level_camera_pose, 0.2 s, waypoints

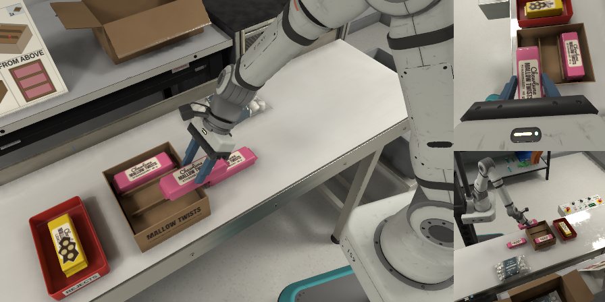R -107 624 489, -48 82 -31, -53 1 85, 51. Base. Camera 784, -4 75 66, 100 5 0
R473656372452582469447501585051 B500500500

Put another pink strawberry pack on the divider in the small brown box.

R461656367451582469447501585047 B500500501
